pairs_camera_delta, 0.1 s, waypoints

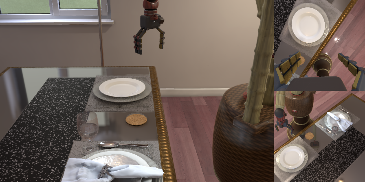R 67 -202 1391, 1 91 42, 81 -26 53, 131. Camera 667, -1 -91 -42

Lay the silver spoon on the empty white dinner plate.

position x=-21 y=+64 z=-71 rotation rx=+0.2 ry=-10.3 rz=-4.8 grip=-52
